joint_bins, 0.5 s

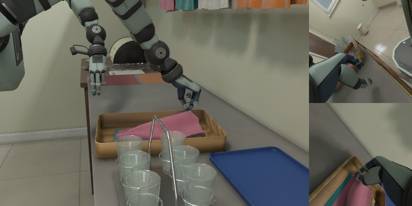R joints 126 -3 22 94 28 4 12, 595 -113 61, 1 0 -100, 99 -16 1, 0, tips 10 36 103, 14 42 105, 5 38 53, -8 36 47. L joints 140 30 24 131 0 -18 -95, 344 86 94, 1 -1 -100, 10 99 -1, 40, tips 13 -13 104, 20 -66 106, 5 -66 105, -8 -34 56. Torso joints 674. Base. Camera 245 -889 342, 29 91 -29, 95 -30 0

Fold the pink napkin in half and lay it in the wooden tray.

118 122 128 114 128 125 128 1 128 128 128 128 128 128 128 128 128 128 128 128 128 128 128 128 128 128 128 127 128 128 128 128 128 128 128 128 128 128 128 128 128 128 128 128
